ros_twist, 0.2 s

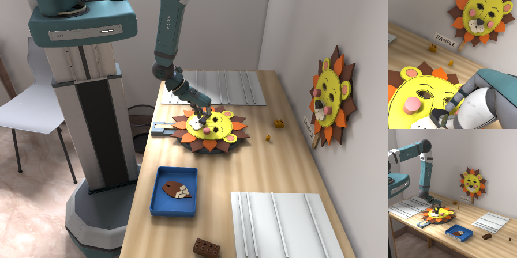R 240 388 77, -12 17 -98, 67 74 5, 3, tips 15 33 125, 16 58 126, 7 44 74. Base. Camera 1037 86 695, -74 25 -62, 32 95 0

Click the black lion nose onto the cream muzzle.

twist: {linear: {x: -0.007, y: 0.002, z: -0.008}, angular: {x: -0.30, y: -0.29, z: 0.53}}
gripper: {position: 0.000}
thumb: {thumb_x: -0.004, thumb_y: 0.017, thumb_z: -0.006}
index: {index_x: 0.001, index_y: -0.016, index_z: -0.006}
middle: {middle_x: -0.005, middle_y: 0.000, middle_z: -0.001}
cmd_vel: {linear: {x: 0.000, y: 0.000}, angular: {z: 0.00}}
